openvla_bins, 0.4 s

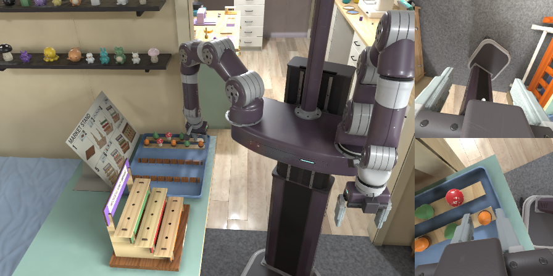R -33 -1 1689, 15 53 83, 95 16 -28, 38. L 404 222 934, 4 81 59, -100 -2 9, 94. Base. Camera 1054, -4 -81 -59

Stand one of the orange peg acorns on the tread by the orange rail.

129 148 143 128 128 128 102 128 128 128 128 128 128 255 128 128 128
